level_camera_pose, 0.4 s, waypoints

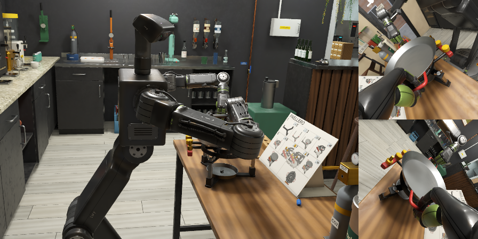R 245 512 1383, 20 98 0, -2 0 100, 0, tips 17 47 122, 20 54 126, 6 45 123, -10 43 56, -22 42 51. L 233 515 1760, 0 100 -1, -1 1 100, 0, tips 17 -51 120, 25 -53 125, 5 -43 120, -10 -43 56, -22 -42 51. Base. Camera 734, 1 28 96, 100 -5 0
R561628596520598500498500600000t500500500i500500500m500500500r500500500l500500500 L558629690500600499499501600000t500500500i500500500m500500500r500500500l500500500 B500500500

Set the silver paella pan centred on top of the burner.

R561629596520598500498500600000t502524486i499481492m498490493r500499500 Lt502481488i494518491m500502499l501501501
